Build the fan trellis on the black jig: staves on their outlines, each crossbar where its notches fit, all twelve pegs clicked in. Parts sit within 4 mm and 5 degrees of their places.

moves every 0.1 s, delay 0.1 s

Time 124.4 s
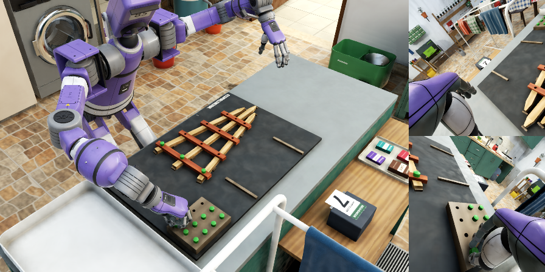C541 R483740426500600500600500507007t515536624i524558625m506558625r490540564e403687467 L565697587500600500445500583096t515512623i521394624m504394625r487393622e522684665

R500475504500499500500t501514495i499492497m500494497r500500497
R500473510500498500500e494484500
R501480525500497500500r500500497
R501491539500496499500i498494498
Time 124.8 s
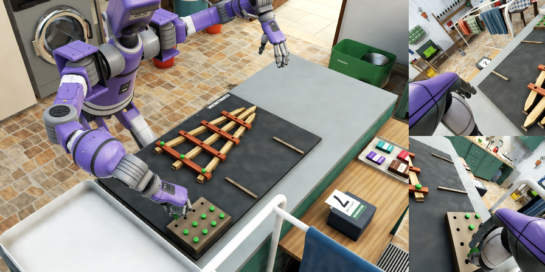C541 R483730431500600500600500509006t515536624i524557625m506558625r490540560e399682467 L565697587500600500445500583096t515512623i521394624m504394625r487393622e522684665

R501497549501495499500t502514495m500493497r500501497
R502499555501494499500t502516494i498492497m500492497
R502500557501494500500t502517493i498491496m500491496r500501498e482495502 Le500500500
R502500556501494500500t502518493i498490496r500501498e486495502
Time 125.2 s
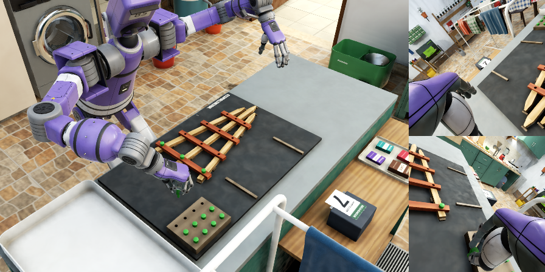C541 R483730453501600500599499517006t515537624i524557625m506559625r490541557e389680468 L565697587500600500445500583096t515512623i521394624m504394625r487393622e522684665

R502500557501494499500r500501499e490495502
R502500556501494499500r500501499e494497501
R501500556502494500500e498495501
R502500557502494499500
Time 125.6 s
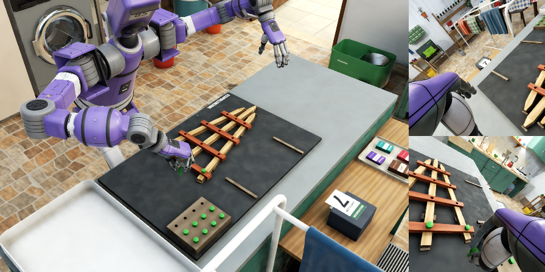C541 R484730477502600501597498525006t515537624i524557625m507558625r490542556e386678468 L565697587500600500445500583096t515512623i521394624m504394625r487393622e522684665

R502501555501494499500
R502500552501494500500
R502500550501495500500
R502500547501495499500e514493500
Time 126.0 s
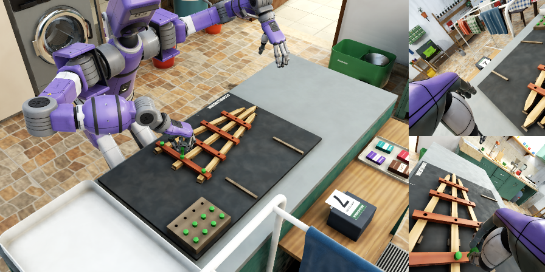C541 R484730499502600502594497533006t515537624i524557625m507558625r490543556e390676468 L565697587500600500445500583096t515512623i521394624m504394625r487393622e522684665

R501500544501495499500e514492500
R501500541501496500500e516492500
R501500537501496500500t502516494i498492497r500501500e518493501
R501500534501496499500t502514495m499492496
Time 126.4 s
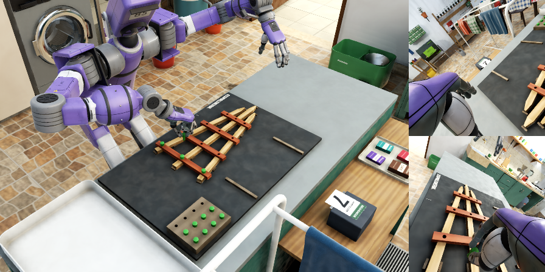C541 R484730517503600503592496539006t515537624i524557625m507558625r490543556e397673469 L565697587500600500445500583096t515512623i521394624m504394625r487393622e522685665

R501500530501497499500t501512496i499494498m499493497
R501502526500497500500
R501507520500497500500
R500511515
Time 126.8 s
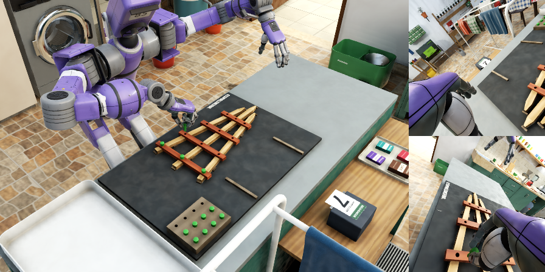C541 R484730527503600503590496543006t515537624i524557625m506558625r490543556e402672469 L565697587500600500445500583096t515512623i521394624m504394625r487393622e522685665

R500513508501499500500
R500511504
R500507501
hold
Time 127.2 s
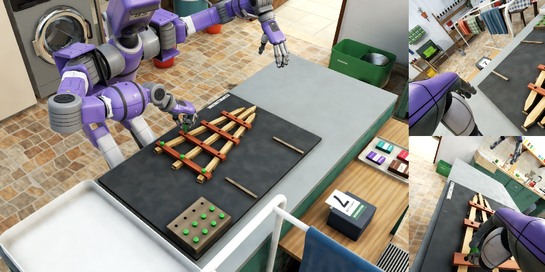C541 R484735530503600504590495544006t515537624i524557625m506558625r490543556e406675469 L565697587500600500445500583096t515512623i521394624m504394625r487393622e522685665

hold
hold
R500502500
R499504500501500500500
R499506500
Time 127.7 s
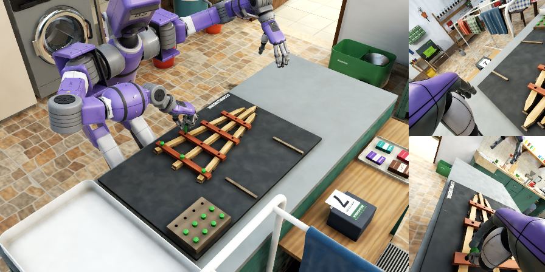C541 R484736530503600505590495544006t515537624i524557625m506558625r490543556e406675469 L565697587500600500445500583096t515512623i521394624m504394625r487393622e522685665

R500507500
R501508500
R500508500
R500509500
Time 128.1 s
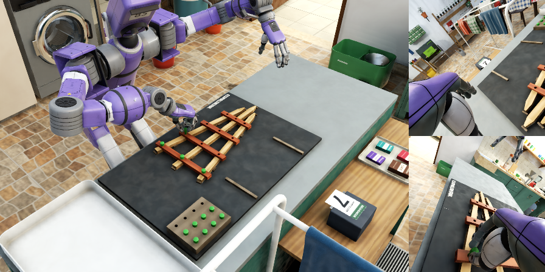C541 R484739530503600505590495544006t515537624i524557625m506558625r490543556e406677469 L565697587500600500445500583096t515512623i521394624m504394625r487393622e522685665

R500509500
R500510500t501513496i498493498
R500512500t501515495i498492497m500492496
R500511500t502517494i498491497m500491496e501503499
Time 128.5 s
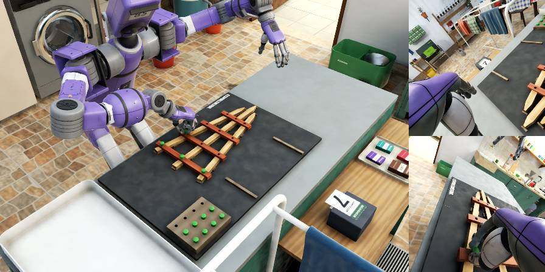C541 R484742530504600505590494544006t515536624i524556625m506558624r490543556e406679468 L565697588500600500445500583096t515512623i521394624m504394625r487393622e522685665

Rt502519493
Ri498492497m499492497
hold
Rt502515495i499494498m500494498
R500503500t501505498i500498499m501498499
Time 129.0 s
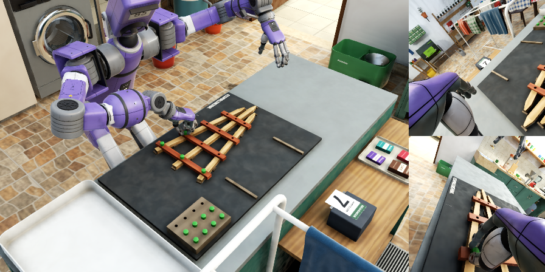C541 R484742530504600505590494544005t515536624i524556625m505558624r490543556e406679468 L565697588500600500445500583096t515512623i521394624m504394625r487393622e522684665

R500501500t500499500i500501500m501501500
R500500500t500498500i500501500m500501500
Rt500498500i500502500m500502500
R500499500t500498500i500502500m500503500
R500497500t500495500i500507500m500506500r500499502
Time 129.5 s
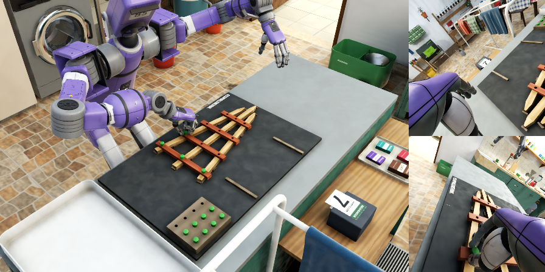C541 R484742530503600505590495544010t515534624i524558625m506560624r490543556e406679468 L565697588500600500445500583096t515512623i521394624m504394625r487393622e522684665

R500492500i500507500m500506500r500499505
R500486499m500503501r500499505
R502480494500501500500r500499505
R504480486500503500500t500499500r500499505
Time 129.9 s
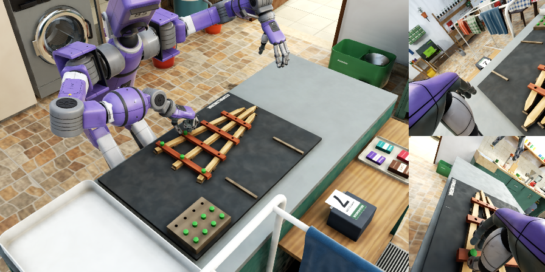C541 R484738530503600505590495544021t515529624i524565625m506566625r490542560e405676469 L565697587500600500445500583096t515512623i521394624m504394625r487393622e522684665

R507487473499504500500r500499504
R510495462499504501500r500499503e487497499
R512499454499505501500e488500499
R513500451499506500500e490503499
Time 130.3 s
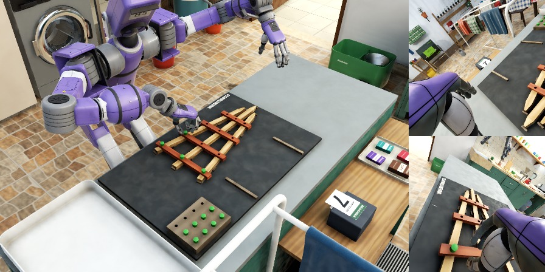C541 R488733518503600504592496539022t515529624i524566625m506565625r490541565e400674468 L565697587500600500445500583096t515512623i521394624m504394625r487393622e522685665

R514500448499506500500e494505499
R514500448499506501500e499506499
R514500448499507501500e501506499
R513501447499507501500e504506499
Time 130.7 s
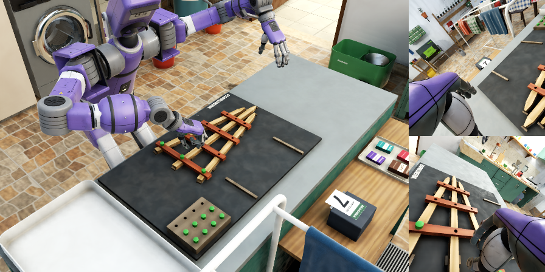C541 R494733496502600503595497530022t515529624i524566625m506565625r490541566e399677468 L565697587500600500445500583096t515512623i521394624m504394625r487393622e522684665

R514500447499506500500e509505500
R513500449499506501500e511504500
R512500452499506501500e513504500
R512499455499506500500e515503501
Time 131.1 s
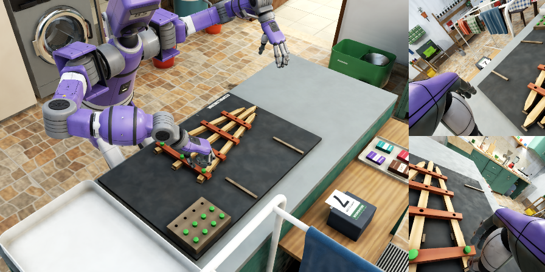C541 R500733474501600502598498521022t515529624i524566625m506565625r490540566e404679468 L565697587500600500445500583096t515512623i521394624m504394625r487393622e522685665

R511501458499505500500
R510501460498505500500
R510500464499505501500
R509500466499504501500
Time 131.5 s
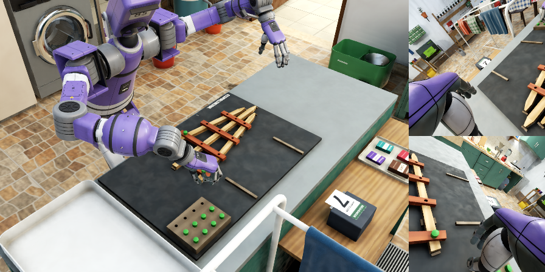C541 R505733456501600501599499514022t515529624i524566625m506565625r490540566e411681469 L565697587500600500445500583096t515512623i521394624m504394625r487393622e522684665

R508501469499503500500
R507502472499504500500
R506506478
R504511484499503500500
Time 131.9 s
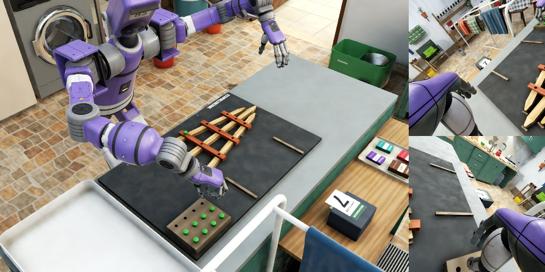C541 R509734444500600501600500509022t515529624i524566625m506565625r490540566e419684471 L565697587500600500445500583096t515512623i521394624m504394625r487393622e522684665

R503515491
R501515496
R500512499
R500509500
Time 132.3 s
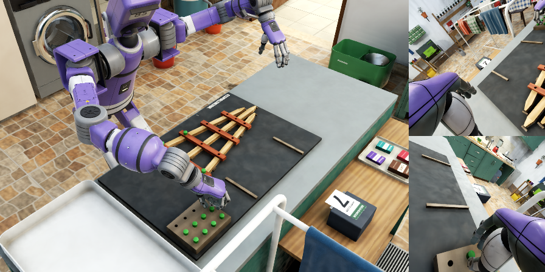C541 R510740440500600500600500507022t515529624i524566625m506565625r490540566e421688471 L565697587500600500445500583096t515512623i521394624m504394625r487393622e522684665

R500505500
Re500496500
hold
hold
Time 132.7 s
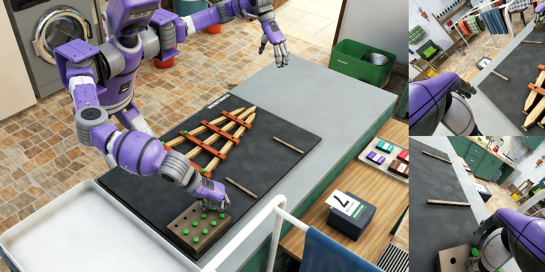C541 R509742440500600500600500507022t515529624i524566625m506565625r490540566e421687471 L565697587500600500445500583096t515512623i521394624m504394625r487393622e522684665

hold
Rt500501500i499498500m500497500
Rt500504500i499496500m500495500
Rm500495500
Ri500496500m500495500
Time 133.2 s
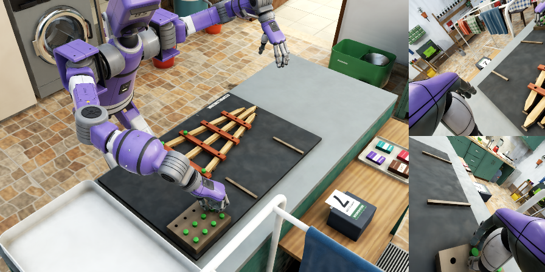C541 R509742440500600500600500507015t515531624i523562625m506561625r490540566e421687471 L565697587500600500445500583096t515512623i521394624m504394625r487393622e522684665

Rt500503500i500496500m500495500
Rt500503500i500496500m500495500
Rt500504500i500496500m500495500
Rt500499500i500496500m500500499
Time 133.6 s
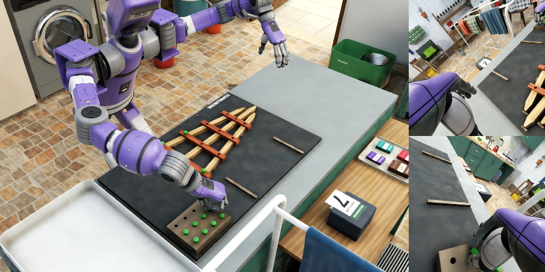C541 R510741440500600500600500507009t515533624i523558625m506557626r490541566e421687471 L565697587500600500445500583096t515512623i521394624m504394625r487393622e522684665

Ri500495500m500501499
Rt500503499i500499500m500498499
Rt501511497i499498498m500494498r500500499
Rt502517495i499496497m499491497r500500497
